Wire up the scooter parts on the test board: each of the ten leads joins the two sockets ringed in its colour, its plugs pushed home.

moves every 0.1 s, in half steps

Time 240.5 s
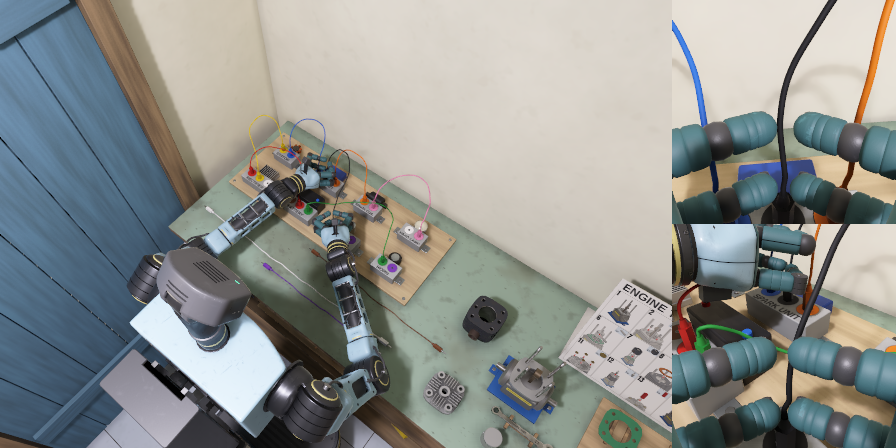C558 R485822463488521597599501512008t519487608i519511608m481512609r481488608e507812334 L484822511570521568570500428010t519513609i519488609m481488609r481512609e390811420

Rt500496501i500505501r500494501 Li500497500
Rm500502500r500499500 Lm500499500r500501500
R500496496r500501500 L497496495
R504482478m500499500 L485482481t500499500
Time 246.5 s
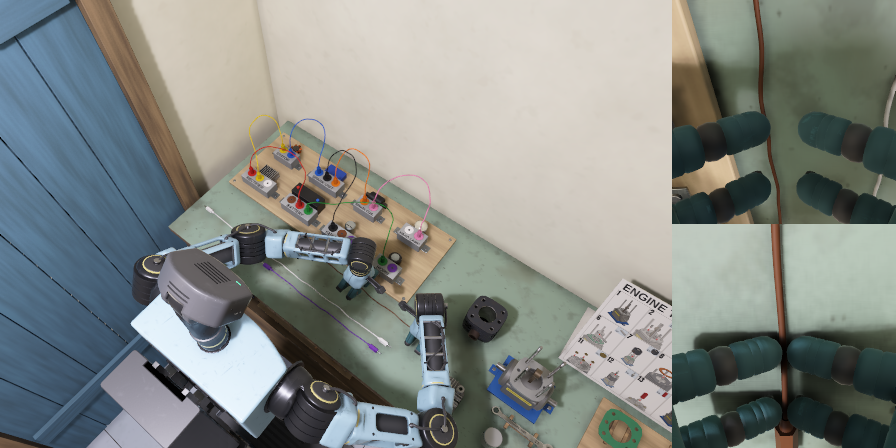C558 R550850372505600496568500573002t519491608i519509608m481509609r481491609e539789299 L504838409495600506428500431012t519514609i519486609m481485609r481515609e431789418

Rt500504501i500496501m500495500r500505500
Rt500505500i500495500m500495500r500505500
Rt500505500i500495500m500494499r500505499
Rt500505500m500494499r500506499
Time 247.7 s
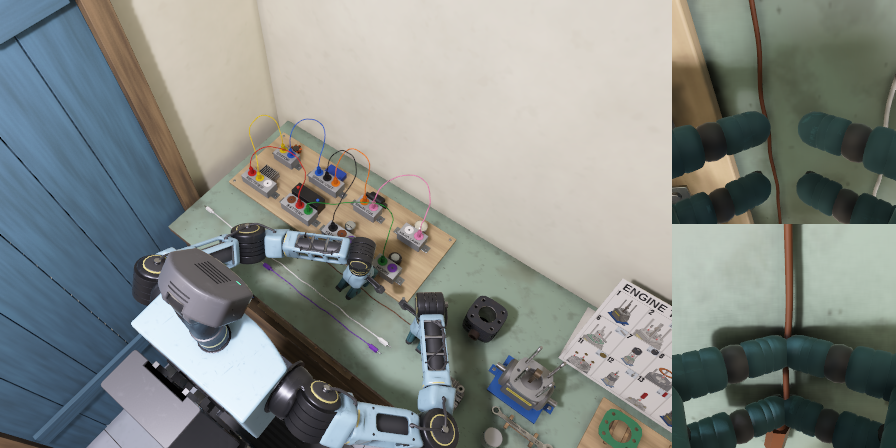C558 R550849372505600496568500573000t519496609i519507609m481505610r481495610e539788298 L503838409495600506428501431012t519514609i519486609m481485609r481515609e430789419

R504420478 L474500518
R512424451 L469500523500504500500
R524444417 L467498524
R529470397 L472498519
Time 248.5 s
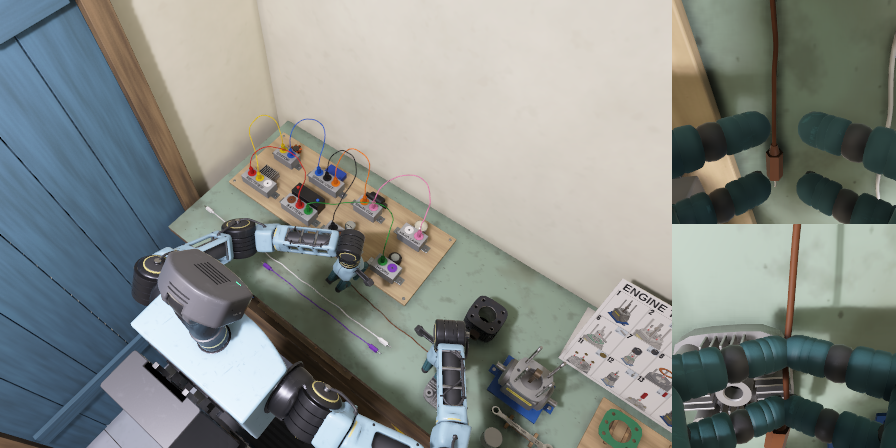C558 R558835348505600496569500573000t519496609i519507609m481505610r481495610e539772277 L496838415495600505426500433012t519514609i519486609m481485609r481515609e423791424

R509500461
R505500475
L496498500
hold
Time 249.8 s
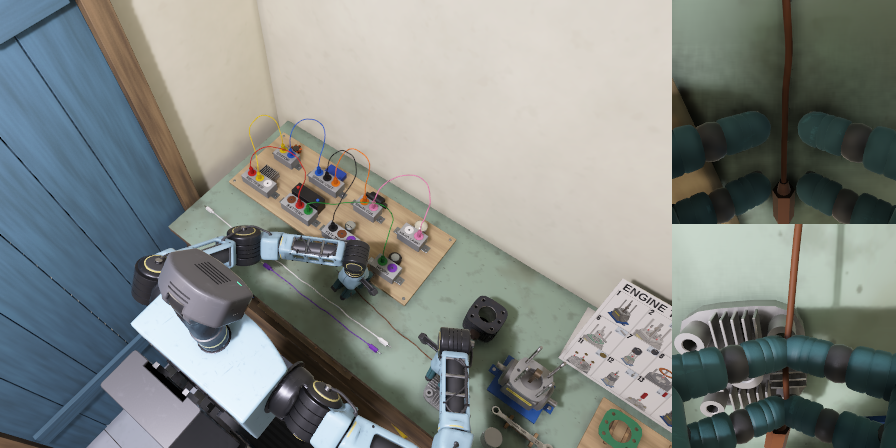C558 R559836343505600495569500573000t519496609i519507609m481505610r481495610e538768273 L500849413495600506424500435012t519514609i519486609m481485609r481515609e426793420

L497510499
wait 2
Lt500501500
hold
Li500499501
Lt500501501
Lt500496501i500504501m500505500r500495500
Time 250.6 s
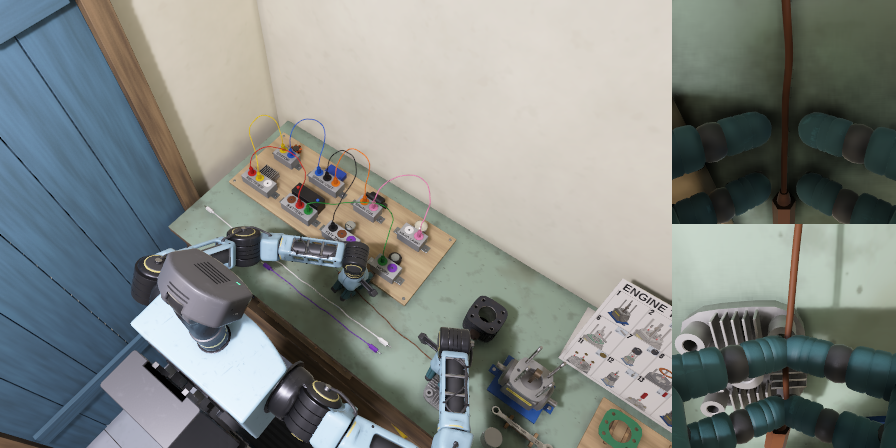C558 R559836343505600495569500573000t519496609i519507609m481505610r481495610e538768273 L500850413495600506424500435012t519514608i519486608m481485609r481515609e426794419

hold
Lt500495501i500505501m500505500r500495500
Lt500495500i500505500m500505500r500495500
Lt500495500i500505500m500505500r500495500
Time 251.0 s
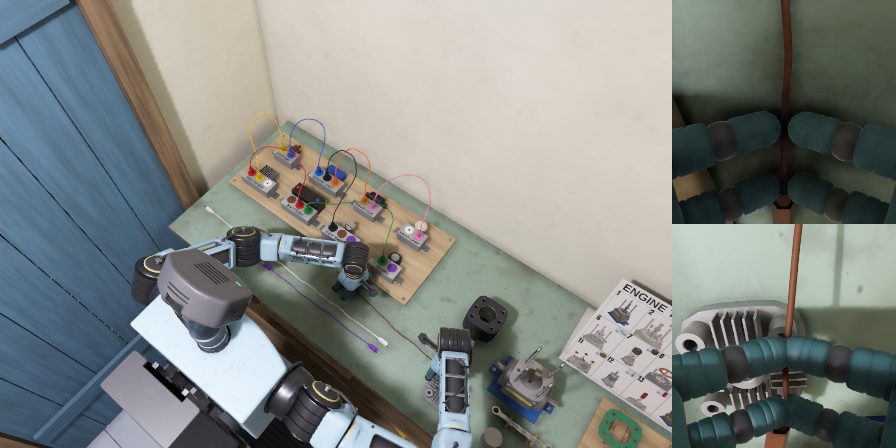C558 R559836343505600495569500573000t519496609i519507609m481505610r481495610e538768273 L500850413495600506424500435003t519510609i519490609m481490609r481510609e426794419

Lt500495500i500505500m500505500r500495500
Lt500493495i500511492m500511491r500489491
Lt500487487i500520480m500520479r500480479
Lt500482481i500525469m500525468r500475468
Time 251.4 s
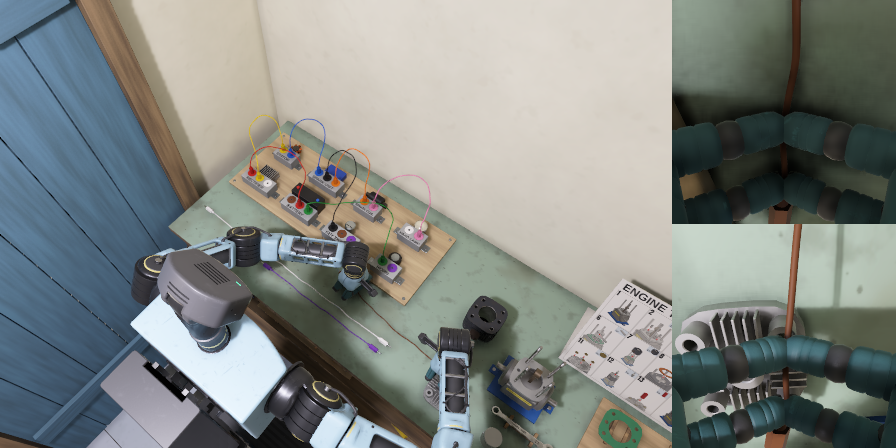C558 R559836343505600495569500573000t519496609i519507609m481505610r481495610e538768273 L500850413495600506424500435000t519505608i519494608m481494609r481506609e426794419

Li500524470
R493484504 L495486503i500523471m500523471r500477471
R488462511502500499500 L489460508499498498500t500484483e492484520
R476442528510502502500 L482436518495492487500
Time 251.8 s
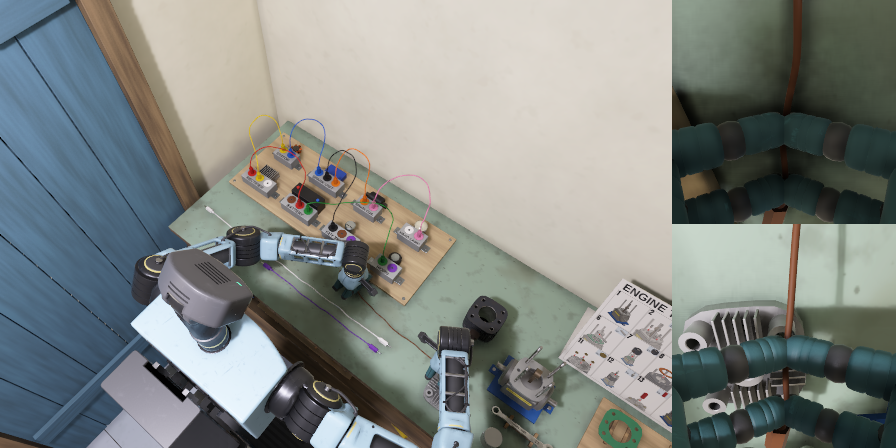C558 R559834344505600496569500573000t519496609i519507609m481505610r481495610e538767273 L500848414495600506424500435000t519505608i519495608m481495608r481505608e426793420

R466434547522506507500 L473422530490484472500
R453436565531508511500 L464418544482478457500
R442442580537506515500 L456418555477472447500
R433448592541506517500 L451422562474468441500
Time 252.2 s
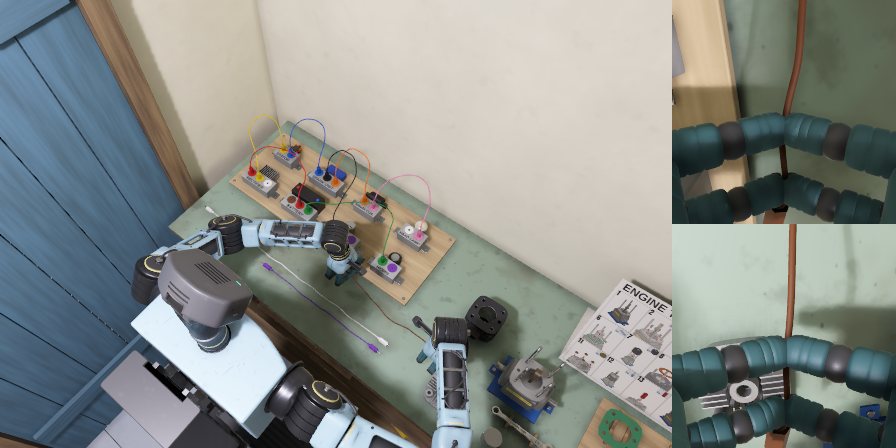C558 R552823354500599511572493570000t519496609i519507609m481505610r481495610e538766273 L495835420517599498433510426000t519505608i519495608m481495608r481505608e411794430

R429454601542506521500e508514520 L446426569471466441500
R423460608543508522500 L441432574471466441500
R420464614543510522500 L438436580471464441500
R415468621544512524500 L434442584471462441500
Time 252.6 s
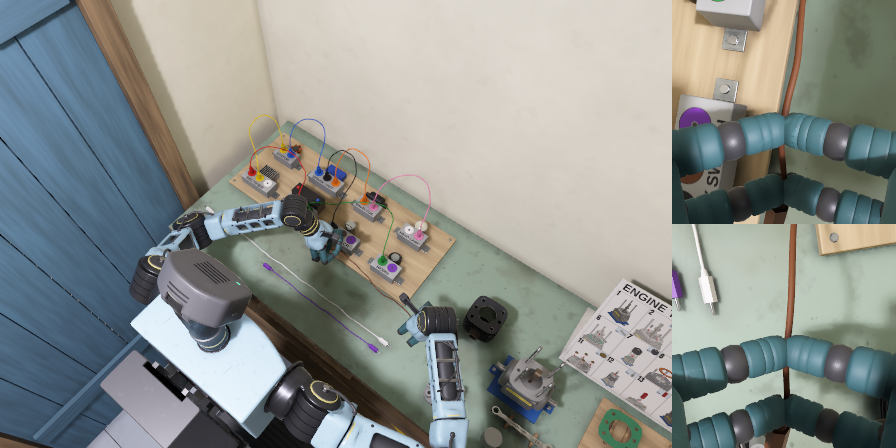C558 R539816373489593535576485563000t519496609i519507609m481505610r481495610e540770278 L487823432551585489454516413000t519505608i519495608m481495608r481505608e385798433

R414470629547516525500 L432446590472460442500
R412474634548520527500 L429452593476460445500
R411478637548524527500 L428460596478458449500
R410484639548528527500 L431466597480458454500
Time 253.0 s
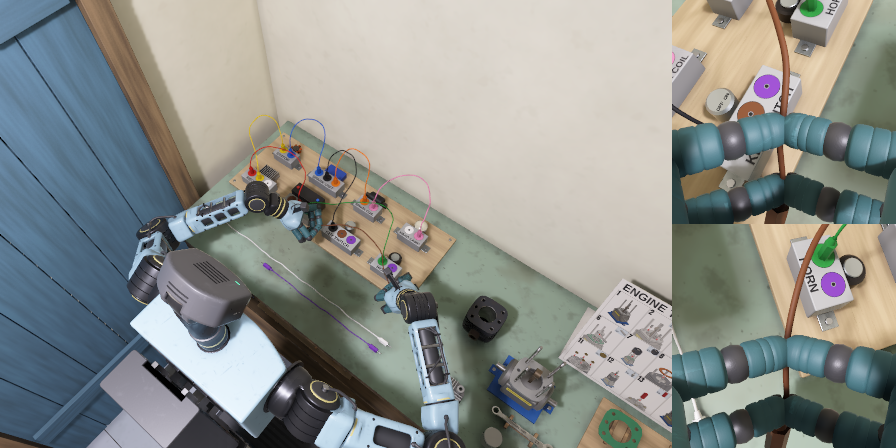C558 R525811396481579559585482550000t519496609i519507609m481505610r481495610e541780288 L476814447577563493481512403000t519505608i519495608m481495608r481505608e362798428

R411486641548534527500 L431472597484458456500e413482462
R411492641550538526500 L434478598488460459500
R414494642550540526500 L436486597492458463500
R415500644551544525500 L438492598494458467500
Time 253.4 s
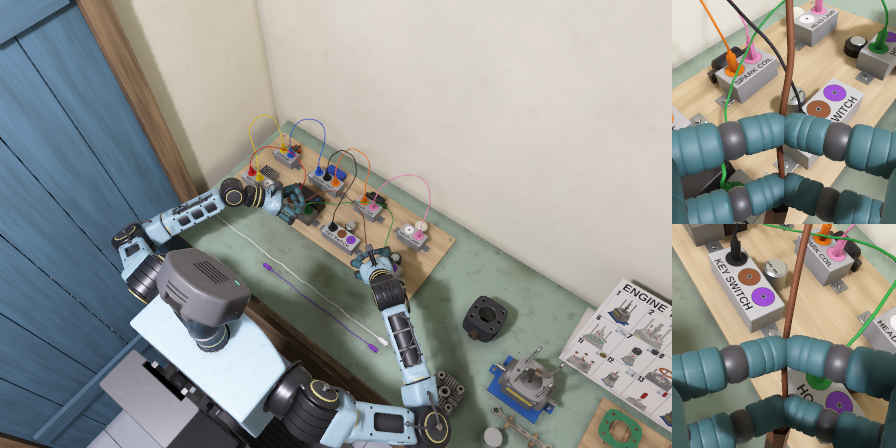C558 R510809421485557581595486527000t519496609i519507609m481505610r481495610e535796304 L465810464590542508506505400000t519505608i519495608m481495608r481505608e349796422

R419504646552548522500 L444500595498458470500
R426510638550550521500 L453506590501462472500
R435514622545546517500 L465512579502466474500
R448518599536538513500 L478518566503472480500
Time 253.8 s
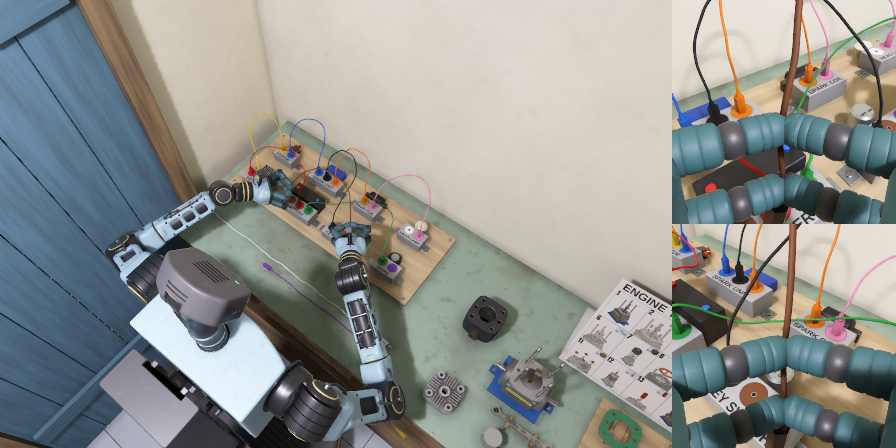C558 R500809443501534594600494501000t519496609i519507609m481505610r481495610e512815321 L457809478592529526526502404000t519505608i519495608m481495608r481505608e347799416

R462520579524526508500 L494520548502480486500
R476522558513514504500e425510546 L504520534
R487520540e461498534 L512516519
R494514523e483496523 L512510510
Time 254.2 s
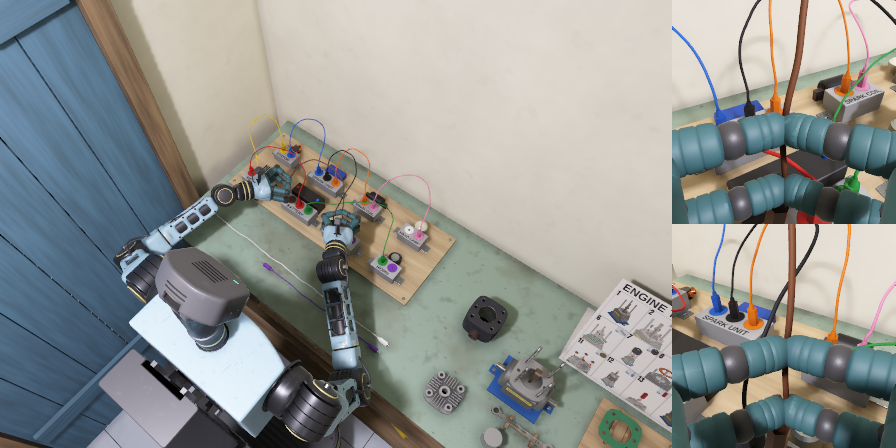C558 R494813458513521597599500486000t519496609i519507609m481505610r481495610e496819330 L456813487591521535536500407000t519505608i519495608m481495608r481505608e351804415

Re492498511
hold
hold
hold
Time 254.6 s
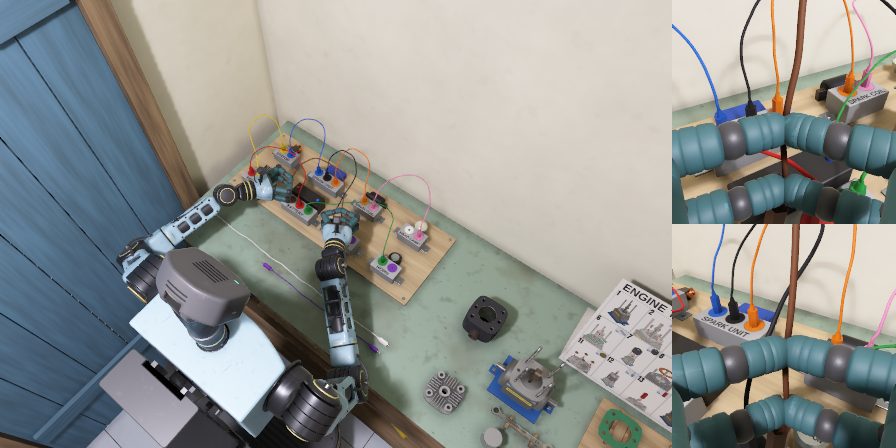C558 R493814459514521597599500486000t519496609i519507609m481505610r481495610e495818331 L457814488591521536537500407000t519505608i519495608m481495608r481505608e352804415

hold
hold
hold
R503498496
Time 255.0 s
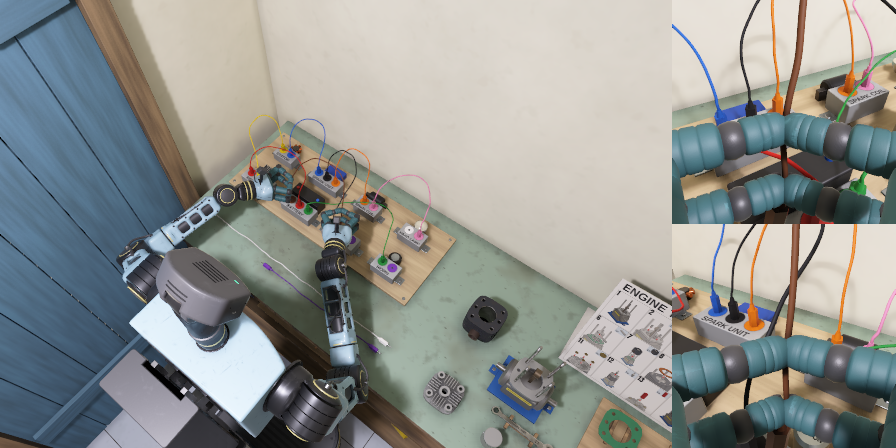C558 R493814459514521597599500486000t519496609i519507609m481505610r481495610e495818331 L457814488591521536537500407000t519505608i519495608m481495608r481505608e352804415

R504498495 L502498495
hold
hold
L501498497
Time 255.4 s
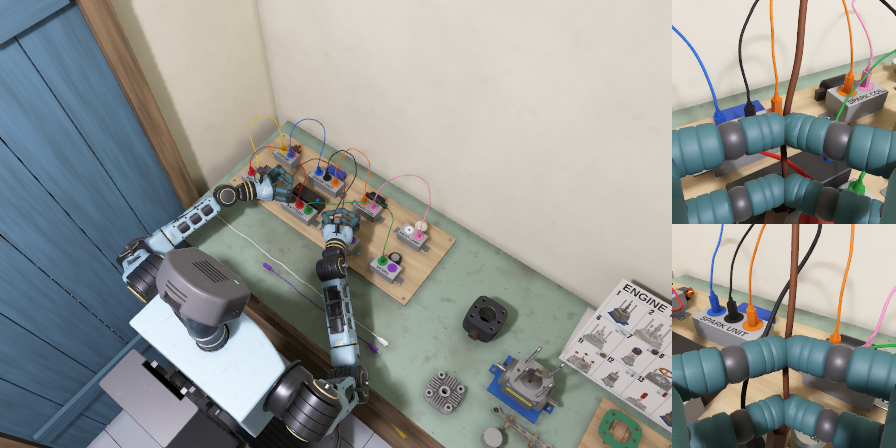C558 R494814459514521597599500486000t519496609i519507609m481505610r481495610e495818331 L457814488591521536537500407000t519505608i519495608m481495608r481505608e352804415

hold
hold
hold
hold
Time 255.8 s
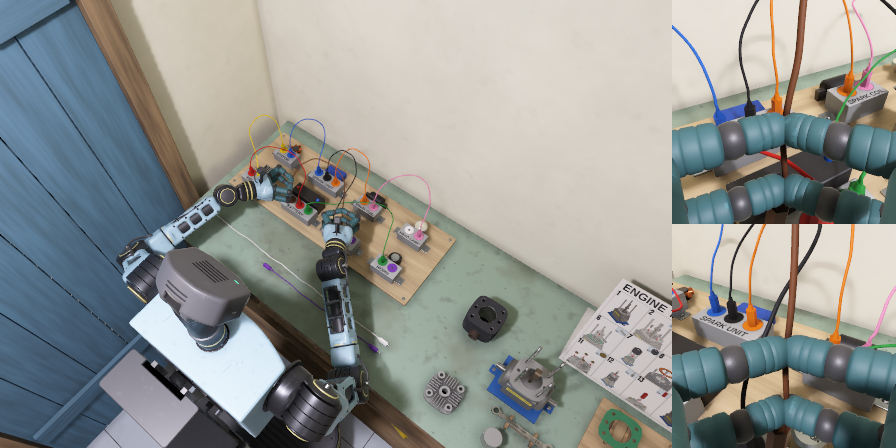C558 R494814459514521597599500486000t519496609i519507609m481505610r481495610e495818331 L457814488591521536537500407000t519505608i519495608m481495608r481505608e352804415

hold
hold
hold
hold
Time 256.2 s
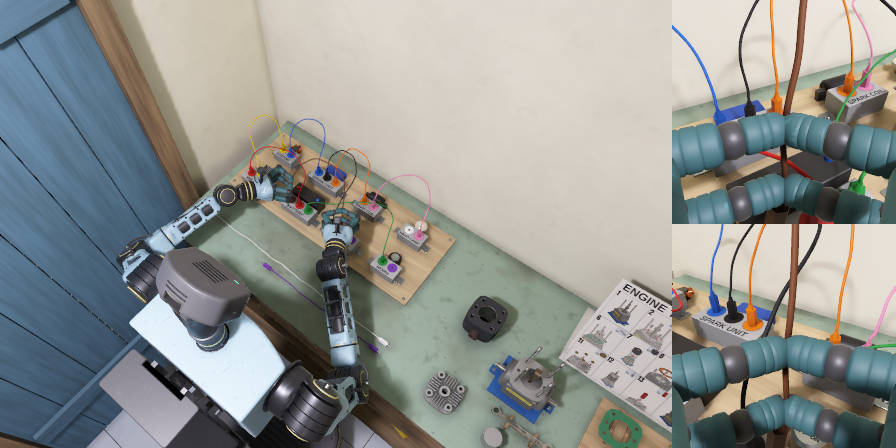C558 R494814459514521597599500486000t519496609i519507609m481505610r481495610e495818331 L457814488591521536537500407000t519505608i519495608m481495608r481505608e352804415

hold
hold
hold
hold
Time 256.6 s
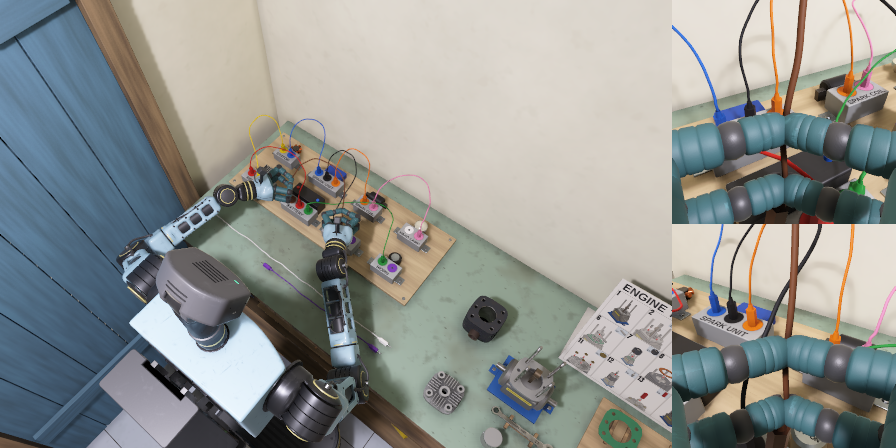C558 R494814459514521597599500486000t519496609i519507609m481505610r481495610e495818331 L457814488591521536537500407000t519505608i519495608m481495608r481505608e352804415

hold
hold
hold
hold
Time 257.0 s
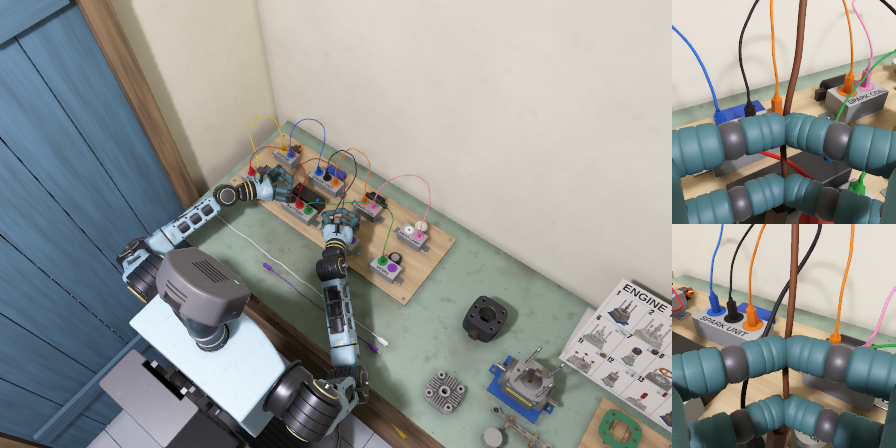C558 R494814459514521597599500486000t519496609i519507609m481505610r481495610e495818331 L457814488591521536537500407000t519505608i519495608m481495608r481505608e352804415

hold
hold
hold
hold
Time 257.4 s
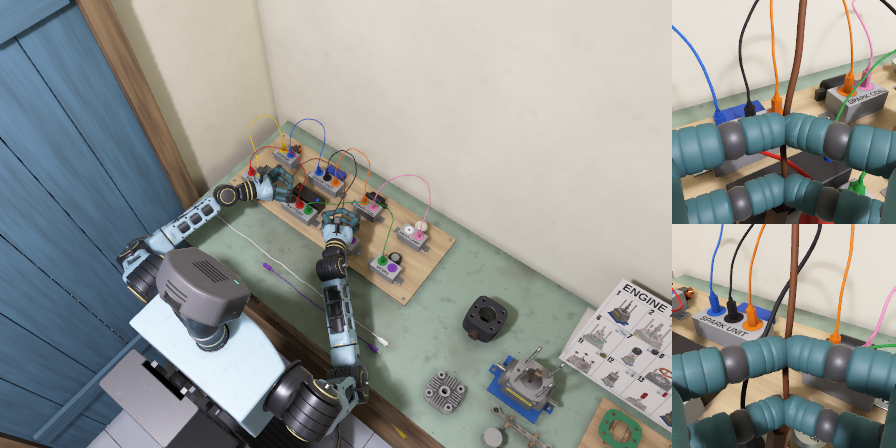C558 R494814459514521597599500486000t519496609i519507609m481505610r481495610e495818331 L457814488591521536537500407000t519505608i519495608m481495608r481505608e352804415

R509510491 L503510494
R515520485 L509522491
R514526488 L510528493
R509524495 L509524495
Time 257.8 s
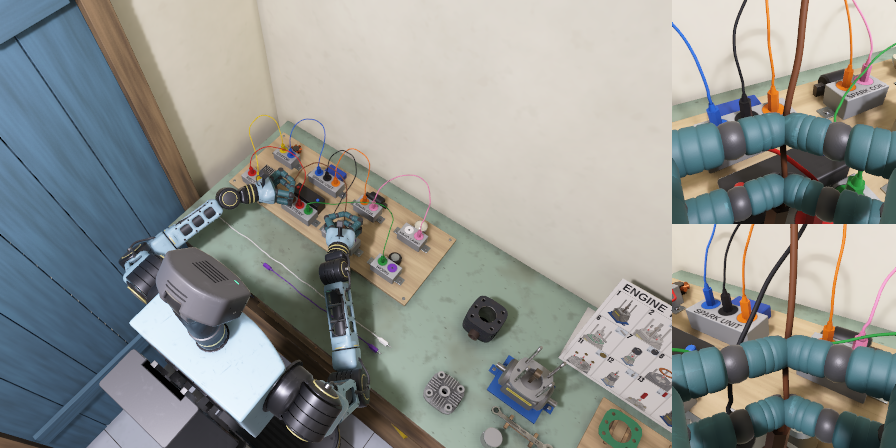C558 R496817458514521597599500486000t519496609i519507609m481505610r481495610e496819329 L459817487591521536537500407000t519505608i519495608m481495608r481505608e353806414

R503520501 L506520499
R500516504 L504516500
R499512503 L503512501
R500508500 L502508499
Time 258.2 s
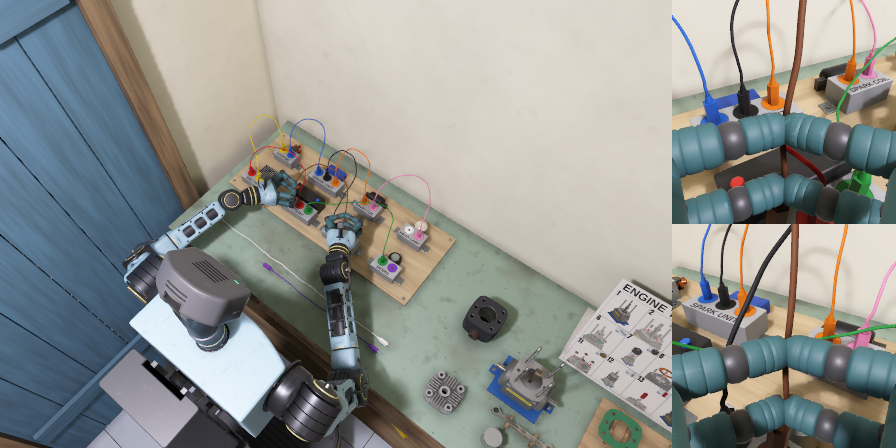C558 R496820459514521597599500486000t519496609i519507609m481505610r481495610e495819330 L459820488591521536537500407000t519505608i519495608m481495608r481505608e355808413

R495506496 L493504499t500484484i500522474m500523473r500477473
R491506491 L484504499i500523473m500523472
R486506491 L478504500t500483483i500523472m500523471r500477471
R486506491 L478502500
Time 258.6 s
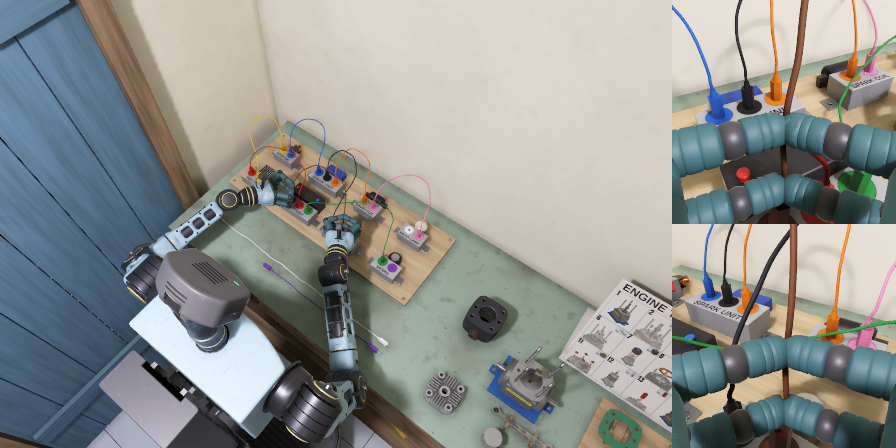C558 R495820458514521597599500486000t519496609i519507609m481505610r481495610e494820329 L457820488591521536537500407000t519505608i519495608m481495608r481505608e354808413

R492506493
hold
L499500498
hold
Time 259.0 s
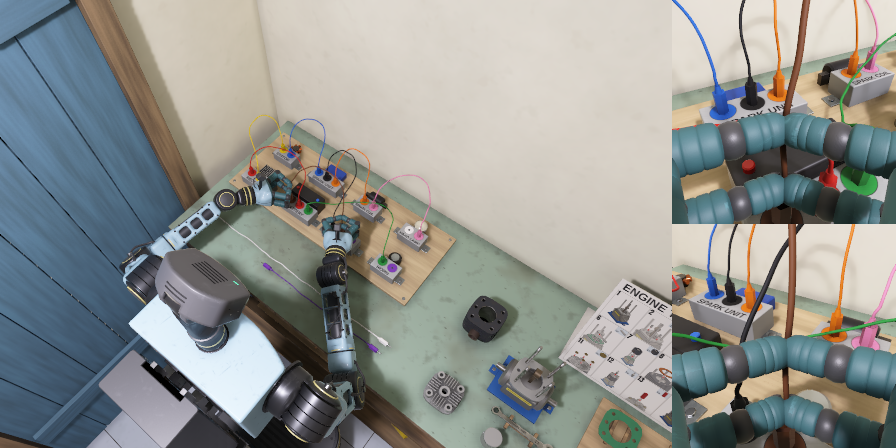C558 R493820457514521597599500486000t519496609i519507609m481505610r481495610e493820328 L456821488591521536537500407000t519505608i519495608m481495608r481505608e354808412

hold
hold
R500512500 L502508499
R501520502 L503514501
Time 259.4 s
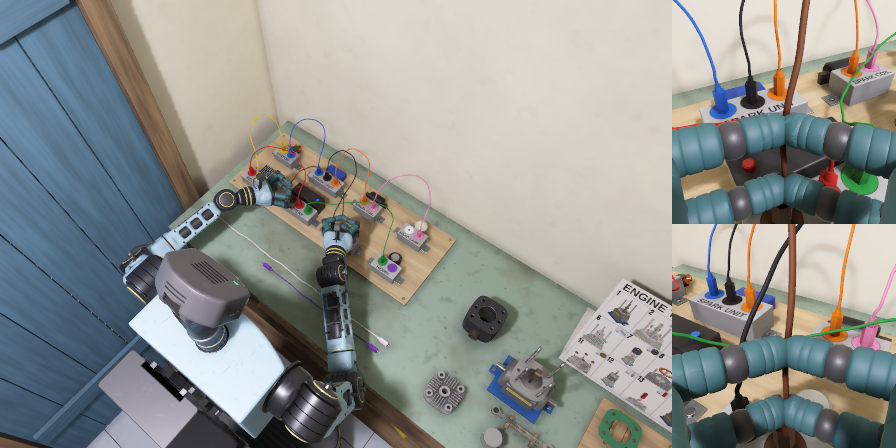C558 R493820457513521597599500486000t519496609i519507609m481505610r481495610e493820328 L455821488591521536537500407000t519505608i519495608m481495608r481505608e354808412

R500522500 L501518502
R499520498 L498516501
R504522498 L499518498
R507524501e501502497 L501518497
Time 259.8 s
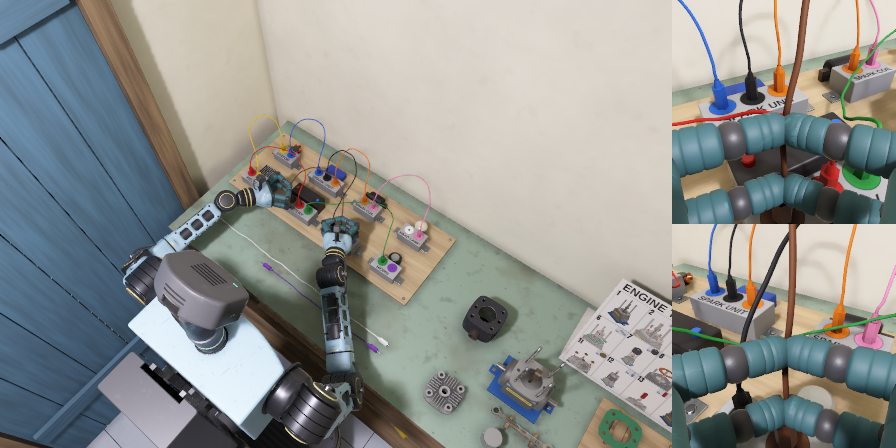C558 R493822457513520597599500486000t519496609i519507609m481505610r481495610e492820329 L455822488591521536537500407000t519505608i519495608m481495609r481505608e355809411

R506528503m500475467e499502498 L503522501
R505530506e496502500 L505522504
R503526505t500517482i500475470m500475469r500524469e493502499 L505524504m500523470
Rt500517481i500475469m500475468e495502498 L501522502
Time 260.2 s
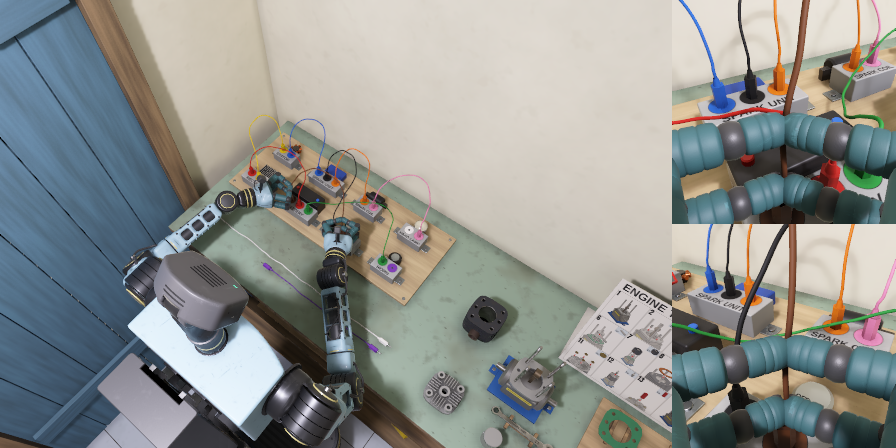C558 R493823457513520597599500486000t519496609i519506609m481505610r481495610e492820329 L456823488591521536537501407000t519505608i519495608m481495609r481505608e356810411

R502524504t500518481r500525468
Rt500518480i500475468m500475467r500525467
Rt500518481i500475469r500525468
Rt500517483i500476472m500476471r500524471
Rt500517482i500476471m500476470r500524470
Ri500475470m500475469
R502518504t500517481m500475468r500524468 L501516502
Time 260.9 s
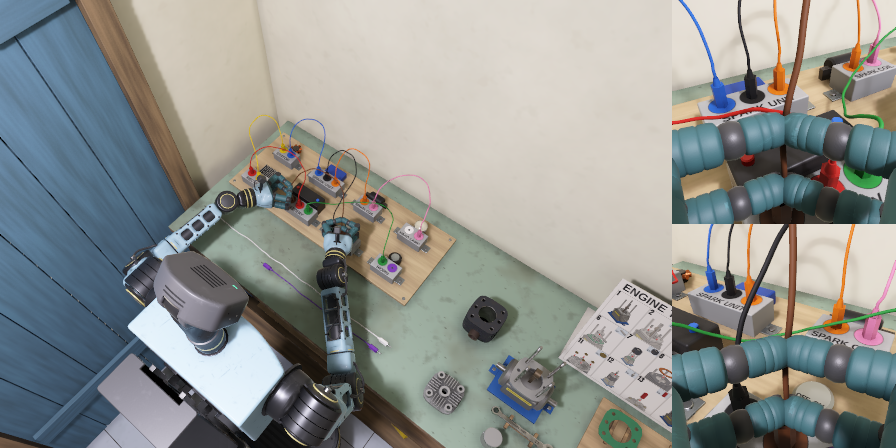C558 R493823457513520597599500486000t519496609i519506609m481505610r481495610e492820329 L456823488591521536537501407000t519505608i519495608m481495609r481505608e356810411

R503508501i500475469r500525468 L500508500
R503502501t500518480i500475468m500475467 L500500500
R500496500r500525467 L500496500
R500494500 L499492498
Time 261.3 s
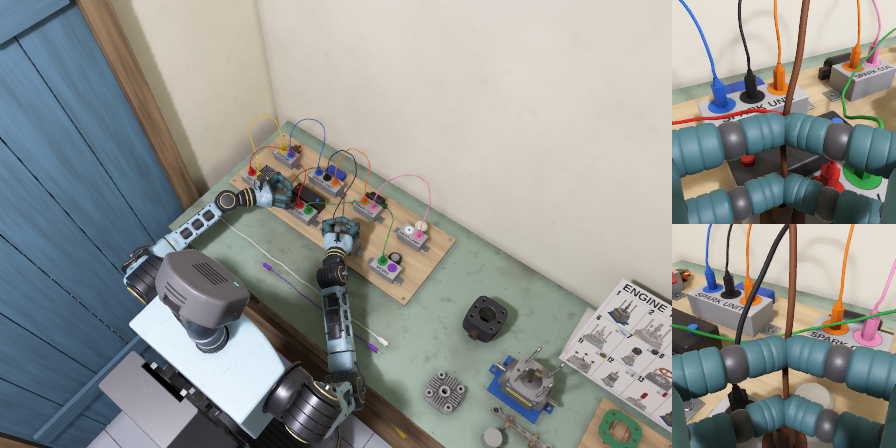C558 R493822457513521597599500486000t519496609i519506609m481505610r481495610e493820328 L456823488591522536537500407000t519505608i519495608m481495609r481505608e355809412

R499494498 L499492498
hold
Lt500484484i500523474m500523473r500477473
R500496496 Lt500485486i500521477m500521476r500479476
L500496496
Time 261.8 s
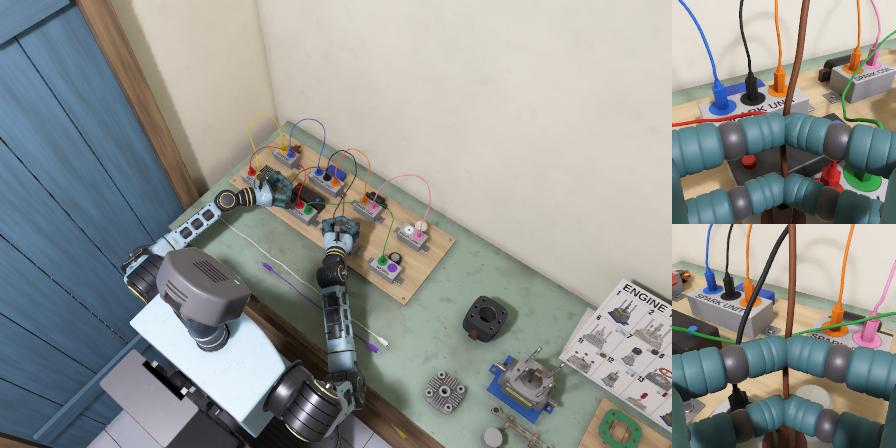C558 R493822457514521597599500486000t519496609i519506609m481505610r481495610e493820328 L456822488591521536537500407000t519505608i519495608m481495609r481505608e354809411

Lt500484483i500523473m500523471r500477472
Lt500483482i500523471m500523470r500477470
hold
hold
R499496498
R499494498
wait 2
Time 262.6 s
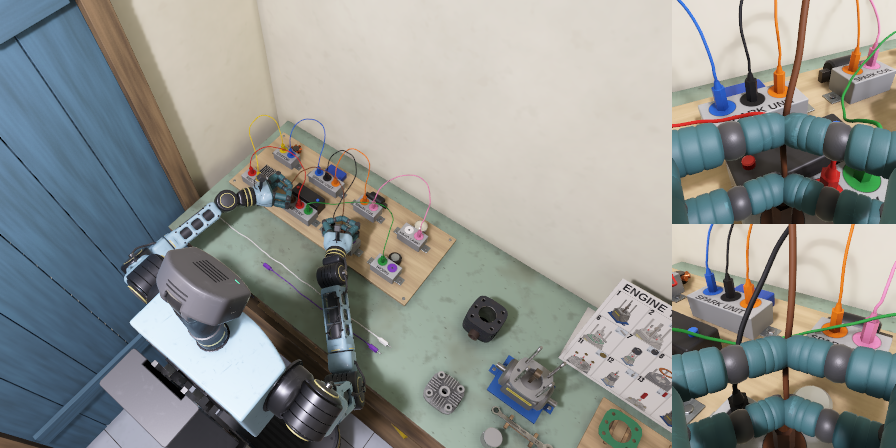C558 R494822457514521597599500486000t519496609i519506609m481505610r481495610e493820328 L456822488591521536537500407000t519505608i519495608m481495609r481505608e354809411

hold
Rt500516483i500476472m500477471r500523471 Lt500485485i500521475m500522474r500478474
Rt500507491i500486485m500487484r500513485 Lt500494493i500512488m500512487r500488487
Rt500494498i500501497m500503496r500497496 Lt500505500i500497499m500497498r500503498
R500496496t500490500i500508500m500509499r500490499 Lt500509501i500491501m500491500r500509500
